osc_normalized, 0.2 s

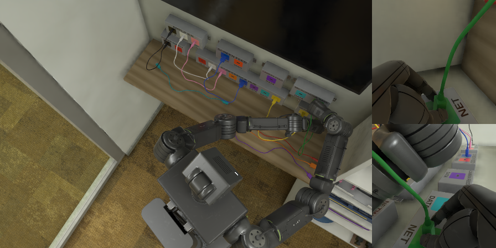R 680 3 1144, 66 27 -70, -39 92 -2, 3, tips 13 29 104, 13 51 106, 6 38 53, -8 36 47, -18 35 43. L 698 -46 994, 69 23 -69, -29 96 3, 3, tips 14 -30 104, 13 -52 106, 6 -38 53, -9 -37 47, -19 -35 43. Base. Camera -23 -137 2504, 16 30 -94, 77 -63 -7

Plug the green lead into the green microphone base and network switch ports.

[-0.003, 0.000, 0.003, 0.001, -0.007, -0.002, 0.90, 0.000, -0.038, 0.010, -0.004, 0.038, 0.010, 0.000, 0.000, 0.000, 0.000, 0.000, 0.000, 0.000, 0.000, 0.000, -0.003, -0.004, 0.000, -0.001, 0.000, 0.004, 0.90, 0.000, 0.028, 0.010, -0.004, -0.040, 0.011, 0.000, 0.000, 0.000, 0.000, 0.000, 0.000, 0.000, 0.000, 0.000, 0.000, 0.000, 0.000]
